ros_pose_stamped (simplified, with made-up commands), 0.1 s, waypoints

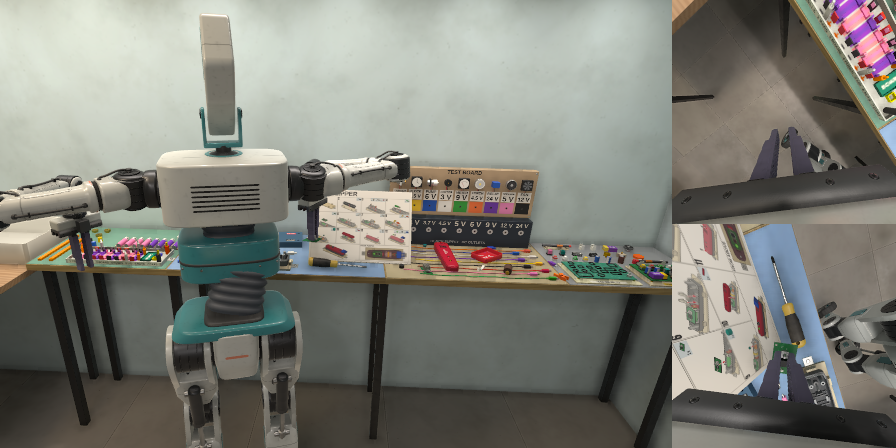R 314 -300 106, 2 -1 -100, -72 69 -2, 12. L 229 449 100, 0 0 -100, 71 -70 0, 18. Base. Camera -1123 -14 712, 91 -23 -35, -24 -97 2
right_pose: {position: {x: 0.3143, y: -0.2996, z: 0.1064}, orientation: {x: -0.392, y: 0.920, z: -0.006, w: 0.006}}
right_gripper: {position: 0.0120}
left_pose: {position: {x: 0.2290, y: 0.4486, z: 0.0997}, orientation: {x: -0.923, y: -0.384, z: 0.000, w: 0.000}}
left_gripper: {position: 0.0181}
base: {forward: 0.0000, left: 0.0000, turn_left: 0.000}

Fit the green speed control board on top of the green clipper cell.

right_pose: {position: {x: 0.3337, y: -0.1308, z: 0.1012}, orientation: {x: -0.530, y: 0.847, z: 0.018, w: 0.033}}
right_gripper: {position: 0.0003}
left_pose: {position: {x: 0.2299, y: 0.4481, z: 0.0997}, orientation: {x: -0.922, y: -0.386, z: 0.001, w: 0.003}}
